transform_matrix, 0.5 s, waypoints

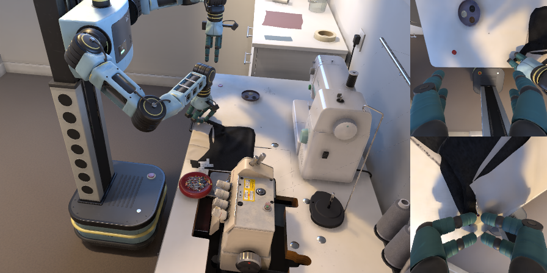R 418 -41 -5, -4 3 -100, -67 -74 1, 5, tips 19 -10 109, 19 11 109, -19 11 109, -19 -11 109. L 441 139 218, 0 0 -100, 0 -100 0, 112, tips 19 66 131, 19 -66 131, -19 -66 131, -19 66 131. Camera 571 -1220 839, -9 79 -61, 99 13 3
right matrix: 0.741 -0.671 -0.041 0.418 -0.670 -0.742 0.030 -0.041 -0.050 0.005 -0.999 -0.005; gripper: 0.005; thumb: 0.019 -0.010 0.109; index: 0.019 0.011 0.109; middle: -0.019 0.011 0.109; ring: -0.019 -0.011 0.109
left matrix: 1.000 0.000 -0.002 0.441 0.000 -1.000 0.001 0.139 -0.002 -0.001 -1.000 0.218; gripper: 0.112; thumb: 0.019 0.066 0.131; index: 0.019 -0.066 0.131; middle: -0.019 -0.066 0.131; ring: -0.019 0.066 0.131

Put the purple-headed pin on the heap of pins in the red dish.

right matrix: 0.741 -0.670 -0.039 0.418 -0.670 -0.742 0.030 -0.042 -0.049 0.004 -0.999 -0.008; thumb: 0.019 -0.010 0.110; ring: -0.019 -0.010 0.109
left matrix: 1.000 0.000 -0.003 0.441 0.000 -1.000 0.002 0.139 -0.003 -0.002 -1.000 0.218
